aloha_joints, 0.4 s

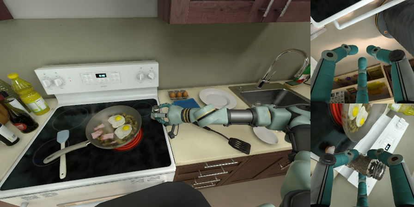R joints 71 63 -88 131 39 -38 69, 504 -138 225, 64 61 -46, 42 22 88, 34, tips 0 -16 146, 15 11 147, -35 20 149. L joints 135 83 -117 134 -116 123 -81, 299 380 286, 0 0 -100, 0 -100 0, 20, tips 0 18 147, 15 -9 147, -15 -9 147. Torso joints 464. Base. Head -15 40. Camera 107 -22 649, 74 -20 -64, -27 -96 0
[2.357, 1.445, -2.037, 2.339, -2.029, 2.143, -1.418, 0.14, 0.000, 0.018, 0.147, 0.015, -0.009, 0.147, -0.015, -0.009, 0.147, 1.238, 1.105, -1.527, 2.293, 0.678, -0.655, 1.202, 0.24, 0.000, -0.016, 0.146, 0.015, 0.011, 0.147, -0.035, 0.020, 0.149, 0.464, 0.000, 0.000, 0.000, -0.270, 0.698]

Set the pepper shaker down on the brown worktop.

[2.356, 1.443, -2.037, 2.338, -2.029, 2.141, -1.418, 0.14, 0.000, 0.017, 0.146, 0.015, -0.009, 0.147, -0.015, -0.009, 0.147, 1.431, 1.373, -1.839, 2.270, 1.282, -0.269, 0.640, 0.13, 0.000, -0.012, 0.144, 0.008, 0.015, 0.145, -0.019, 0.011, 0.145, 0.464, 0.000, 0.000, 0.000, -0.270, 0.696]
